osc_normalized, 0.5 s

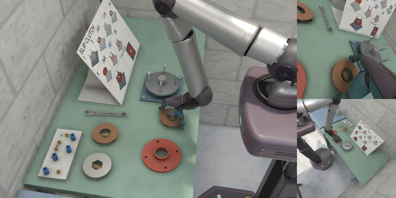R 348 -155 880, -3 3 -100, 73 -68 -4, 96, tips 17 -3 124, 23 122 116, 4 123 122, -9 33 67, -20 33 62. Base. Camera 308 679 1875, 11 -68 -73, -99 -16 0

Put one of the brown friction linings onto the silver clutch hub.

[-0.002, 0.002, -0.001, 0.000, 0.000, 0.000, -0.60, 0.018, 0.127, 0.004, -0.002, -0.015, 0.009, 0.000, -0.055, 0.018, 0.000, 0.000, 0.000, 0.000, 0.000, 0.000, 0.000, 0.000, 0.000]
